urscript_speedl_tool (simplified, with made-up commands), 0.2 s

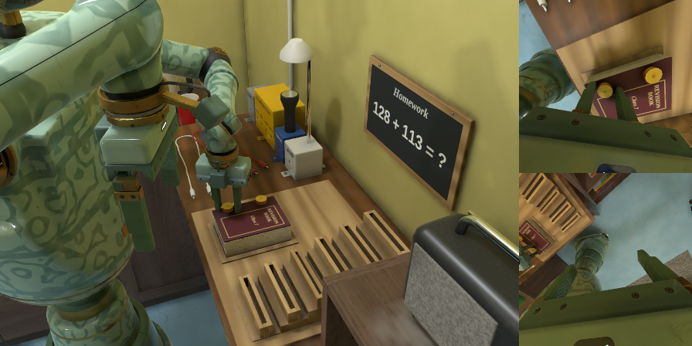R -136 341 440, 0 100 0, -9 0 -100, 110. L -105 662 847, 0 100 0, 97 0 -24, 35. Base. Camera 738, -3 56 83, 100 5 0

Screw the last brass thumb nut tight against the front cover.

right: speedl(in_tool([0.000, 0.000, 0.000, 0.00, 0.00, 0.00]), a=5)
right: rq_move(0)
left: speedl(in_tool([-0.002, -0.002, -0.003, -0.01, -0.01, -2.09]), a=5)
left: rq_move(210)
set_base([0.000, 0.000, 0.00])
